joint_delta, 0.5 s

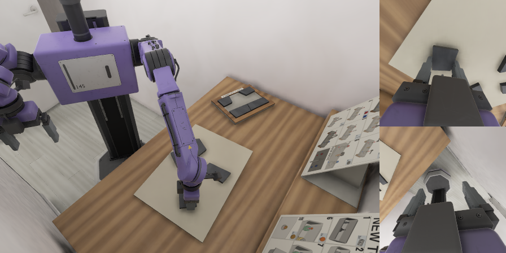R joints 159 26 37 105 -7 -90 68, 446 -155 1073, 0 0 -100, 0 -100 0, 94. L joints 115 -2 -6 62 25 -62 -93, 628 259 806, 0 0 -100, -97 25 0, 50. Torso joints 685. Base. Camera 953 143 1564, -65 21 -73, 30 95 2

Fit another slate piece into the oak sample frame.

R500499501499501500500500 L644520450690520553507490 B500500500
